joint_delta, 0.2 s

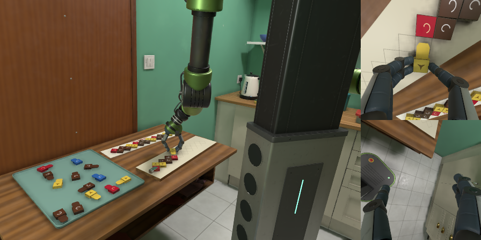R joints -8 -56 141 19 -85 30, 203 -179 244, 56 0 -83, 72 -49 48, 126, tips 0 -75 146, 12 74 147, -12 74 147. L joints -16 6 67 -40 -82 -72, 468 186 40, 0 0 -100, 12 99 0, 28, tips 0 24 146, 12 -22 147, -12 -22 146. Torso joints 827. Base. Camera -613 505 570, 90 -30 -31, -30 -95 5

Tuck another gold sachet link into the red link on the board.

Ri500500500m500500500 L498490499499508509485t500495499i500504499m500504499 B500500500
